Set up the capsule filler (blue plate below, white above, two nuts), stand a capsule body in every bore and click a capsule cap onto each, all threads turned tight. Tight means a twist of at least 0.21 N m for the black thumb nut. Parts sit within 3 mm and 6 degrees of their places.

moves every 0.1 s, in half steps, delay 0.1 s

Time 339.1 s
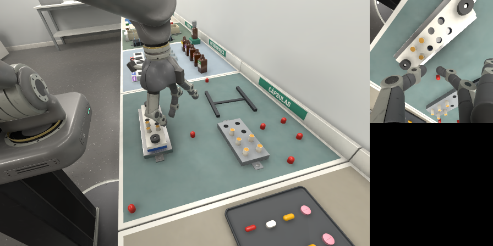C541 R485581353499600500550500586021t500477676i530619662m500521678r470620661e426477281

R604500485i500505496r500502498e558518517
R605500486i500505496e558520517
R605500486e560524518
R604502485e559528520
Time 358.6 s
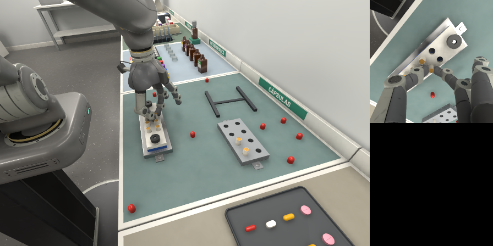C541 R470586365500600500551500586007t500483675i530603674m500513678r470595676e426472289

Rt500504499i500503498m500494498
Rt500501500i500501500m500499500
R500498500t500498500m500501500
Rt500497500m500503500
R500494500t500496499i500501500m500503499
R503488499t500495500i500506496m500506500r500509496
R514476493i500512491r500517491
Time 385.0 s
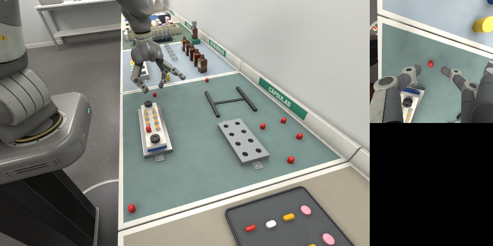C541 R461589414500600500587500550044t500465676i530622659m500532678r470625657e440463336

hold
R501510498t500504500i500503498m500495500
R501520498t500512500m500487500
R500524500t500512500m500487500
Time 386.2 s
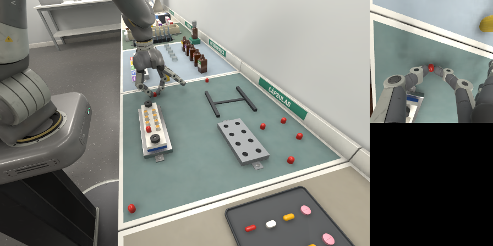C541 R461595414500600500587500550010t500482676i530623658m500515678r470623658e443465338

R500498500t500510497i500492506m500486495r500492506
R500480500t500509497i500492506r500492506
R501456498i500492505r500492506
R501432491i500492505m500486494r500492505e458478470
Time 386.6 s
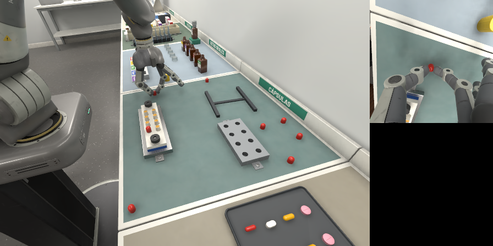C541 R461592414500600500587500550008t500483676i530612667m500514678r470612667e442464338

R502424479500496500500i500492505r500492505e446476462
R509446458499490502500i500492505e441476466
R513478441499486502500i500492505r500494503
R514496432499484502500i500492504e487504441
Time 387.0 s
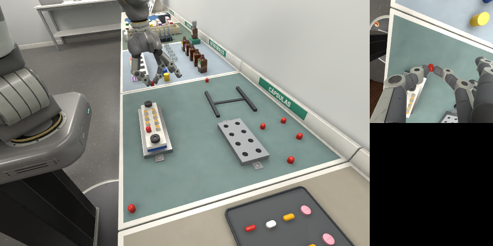C541 R462579407501600500584499554008t500483676i530602673m500514678r470604672e430459330

R515500423499482502500e517524410
R518500416499480502500r500496502e522534395
R519500410500480500500i500498501r500496502e502530400
R518500404498478499500e481526410
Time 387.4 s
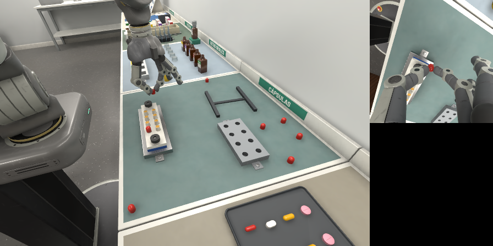C541 R466579389500600501575500566008t500483676i530596676m500514678r470599675e430463312

R518500401497476501500e471526418
R520502401497476501500r500498501
R522502402497478501500e463532425
R519500402497478501500e465538426
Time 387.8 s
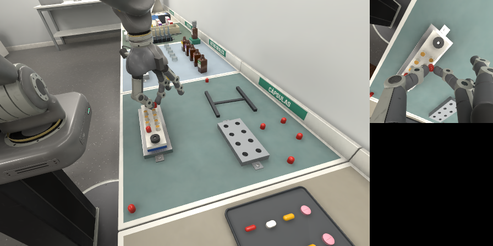C541 R470578367500600501562499578008t500483676i530595676m500514678r470596676e424469292

R517500417497480501500
R512502438497486501500
R506502466497492501500
hold
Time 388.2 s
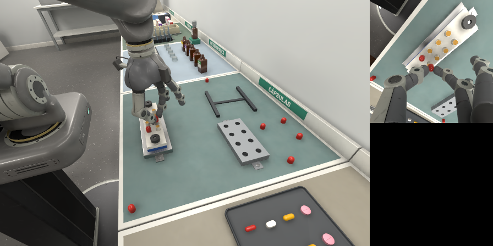C541 R474579351500600501551499586008t500483676i530595676m500514678r470596676e416476278

R501500498
hold
hold
R503504499
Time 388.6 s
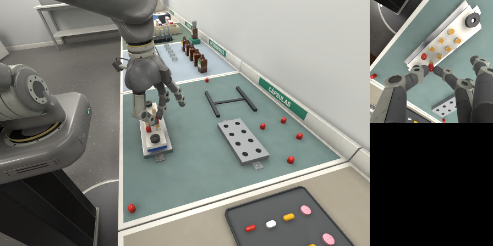C541 R474579350500600500551500586008t500483676i530595676m500514678r470596676e415476278

R503510499
R503514499
R500516500
R499516502
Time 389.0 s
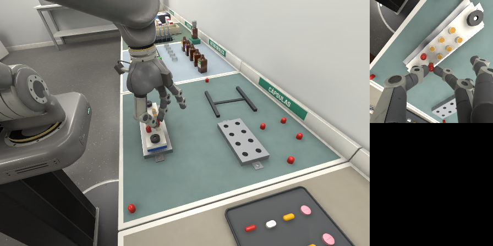C541 R474580350500600500551500586008t500483676i530595676m500514678r470596676e416477278

R500514500
R500512500
R500512500
R500508500
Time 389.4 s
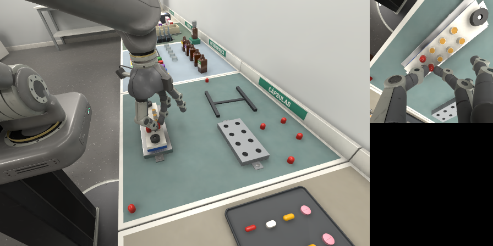C541 R474584350500600500551500586008t500483676i530595676m500514678r470596676e418477278

hold
hold
R500500500500498500500t500505498m500491496
Rt500501499m500498499
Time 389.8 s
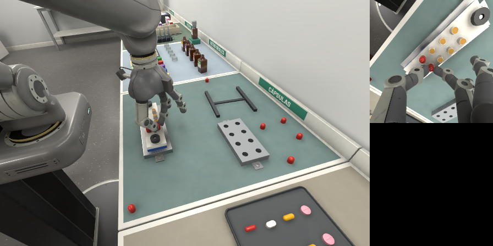C541 R474585350500600500551500586008t500483676i530595676m500514678r470596676e418477279

R500498500t500499500m500501500
R500494500t500498500m500502500
R499486502500502500500t500497500m500503500
R497480501t500494500i500504498m500505500r500504498
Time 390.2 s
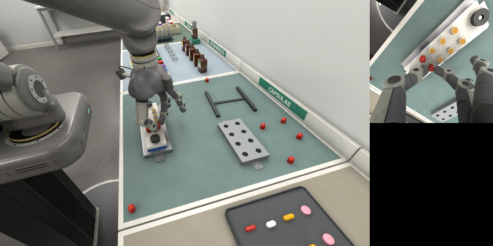C541 R474584350500600500550500586012t500481676i530595676m500516678r470596676e418477278

R497486501t500494500i500516491m500506500r500516491
Ri500519489r500517490
Ri500519488r500516490
Ri500515489r500515489
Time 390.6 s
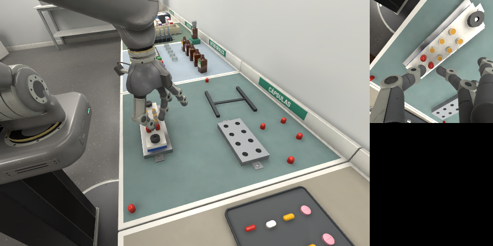C541 R474581350500600500551500586023t500475676i530610668m500522678r470610668e417476278

Rt500504500i500512491m500496500r500513490
Rt500505500m500495500
R500502500m500495500
Rt500505500m500495500
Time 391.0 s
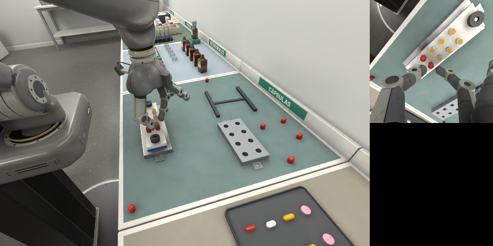C541 R474582350500600500551500586018t500478676i530624658m500519678r470624658e417476278

R500502500t500505500m500495500
R500502500t500505500m500495500
Rt500505500m500495500
R500502500t500505500m500495500
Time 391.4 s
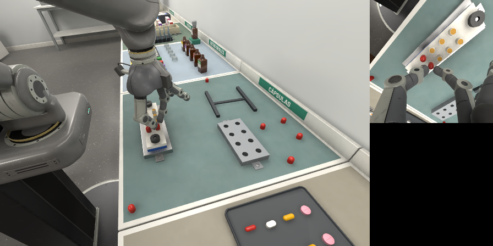C541 R474582350500600500551500586008t500483676i530624657m500514678r470624657e417476278

Rt500505500m500495500
R500506500t500505500m500495500
R500512500t500501500m500499500
R500516500t500504498i500498502m500492496r500499501
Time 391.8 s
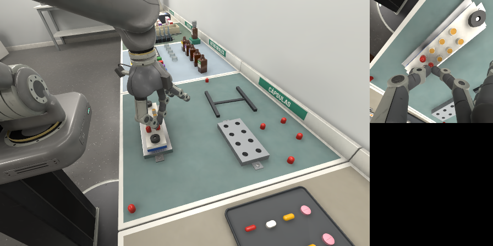C541 R474583351500600500551500586000t500488676i530624657m500509679r470624657e417476279

R498520499i500497503r500498502
R498518499r500497502
Rr500497502
hold
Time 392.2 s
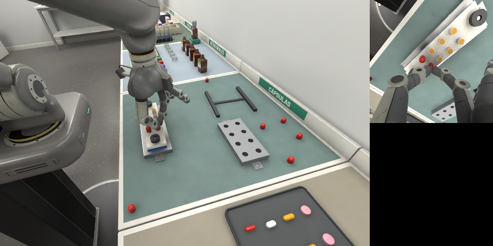C541 R474584351500600500551500586000t500489675i530622660m500509677r470621660e418476279

Ri500499501r500497503
Rt500502499m500494498r500498502
R498506499t500501500m500498500r500499501
R498498499t500499500i500501499m500501500r500502498
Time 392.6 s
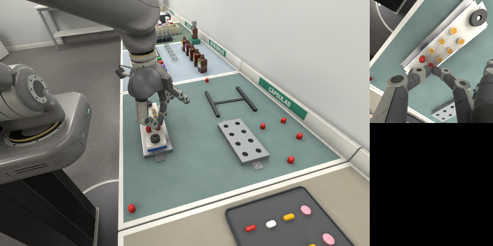C541 R474584351500600500551500586000t500488674i530621660m500510677r470620661e418477279

R498490499t500498500m500502500r500504497
R502484501t500496500m500504500r500506495
R521482502t500493500m500508500
R544482503t500484501i500504497m500516501r500503497
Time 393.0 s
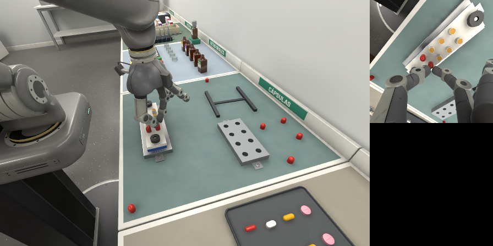C541 R475581351500600500551500586003t500486675i530620661m500512677r470621660e417476279

R570490506t500481501i500504496m500519501r500502498
R591498508t500484501i500504496r500503497e567506525
R600500509e573514524
R600500509e570516525
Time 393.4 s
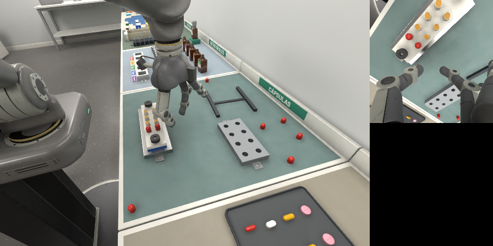C541 R492579352499600500551500586040t500468676i530623658m500531678r470621660e427476283

R600500509e569520527
R602500510r500504496e567524525
R600500509e566528527
R600500509r500504496e564530530
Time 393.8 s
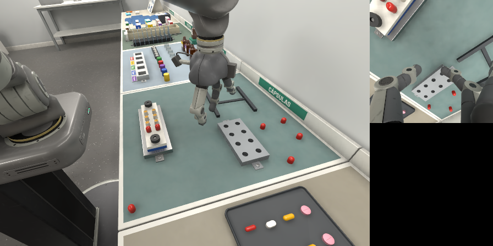C541 R514579354499600500551501586044t500465676i530624657m500532678r470622660e443481289

R600500509e563532532
R601500507e562534534
R600500509e561536538
R600502509e559540544
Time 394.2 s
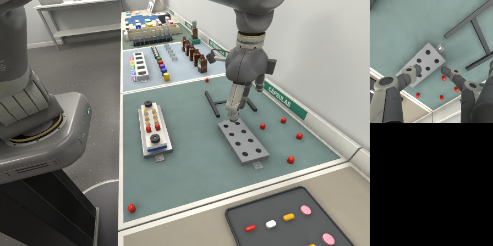C541 R536579355499600500551501586044t500465676i530624657m500532678r470622660e458489297

R593516509e558546543
R582530507e552550537
R550542504
R519544501
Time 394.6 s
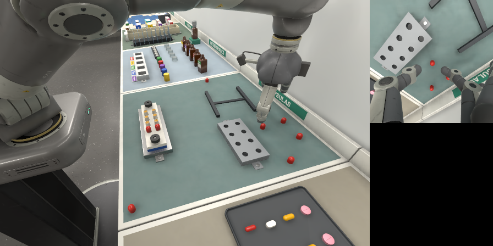C541 R554583357499600500551501586044t500465676i530624657m500532678r470622660e471499307

R503526499
hold
hold
hold
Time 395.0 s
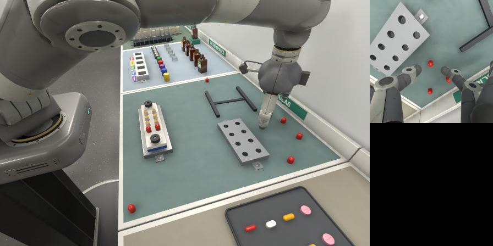C541 R557589357499600500551500586044t500465676i530624657m500532678r470622660e474502307

R498512499t500509500m500491500r500503497
R498522499t500512500m500487500
R498524499t500512500m500487500
R500522500t500512500m500488500
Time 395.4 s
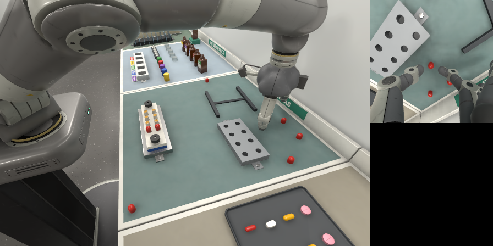C541 R556592357500600500551500586028t500473676i530624657m500524679r470621660e474503307

R500518500t500503499i500500501m500495498r500503497
R500512500t500506498i500495504m500491497r500501499
Rt500502500i500500501m500499500r500504496
R500502500t500504499m500495499r500504497
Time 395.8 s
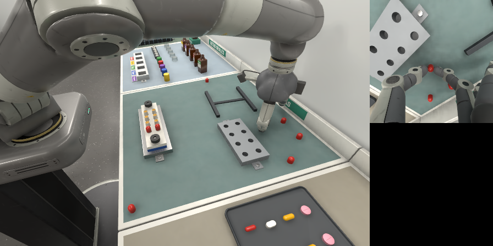C541 R556595357500600500551500586011t500480675i530621660m500514677r470620661e474505306

Rt500507498i500500499m500490497r500500499
Rt500509497i500494504m500486494r500495504
Ri500491507r500492506
R500496500i500494505r500492506
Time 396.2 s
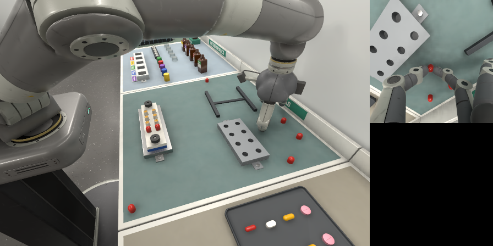C541 R556595357500600500551500586008t500482675i530614666m500513677r470618662e475505306

R500478500i500497502m500488495r500492506
R497454501r500492505e490482501
R486428500i500499501r500492505e479466498
R469420499i500497502r500493504e467452492
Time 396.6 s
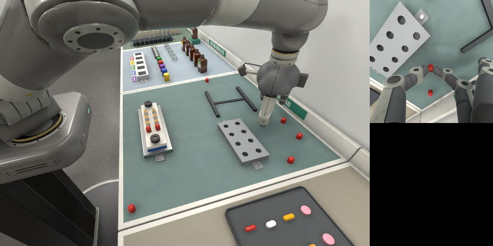C541 R556588357500600500551500586008t500482675i530609670m500513677r470608670e473503307

R436446498500500500500i500496502r500493504e453450473
R407482498i500498501r500494503e443452460
R397498496i500498501r500495503e438456456
R396500498i500496502r500496502e438460459
